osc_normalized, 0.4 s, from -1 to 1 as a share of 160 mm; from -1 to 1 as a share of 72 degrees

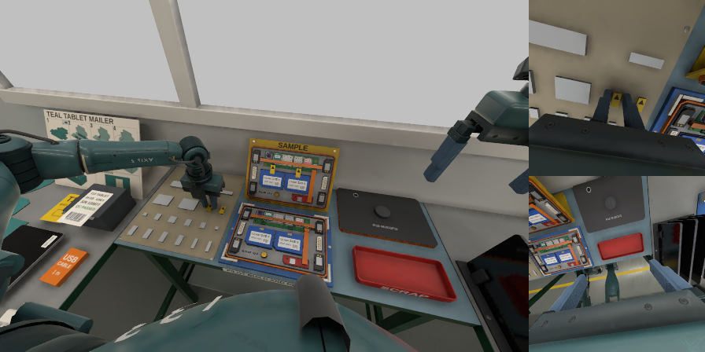R 386 -255 1058, 0 0 -100, 0 -100 0, 110. L 457 270 770, 1 0 -100, 0 -100 0, 22. Base. Head 12 43. Camera 110 17 1266, 71 15 -69, 21 -98 0

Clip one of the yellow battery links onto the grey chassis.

[0.000, 0.000, 0.000, 0.000, 0.000, 0.000, -1.00, 0.000, 0.000, 0.000, 0.000, 0.000, 0.000, 0.85, 0.000, 0.000, 0.000, 0.000, 0.000]
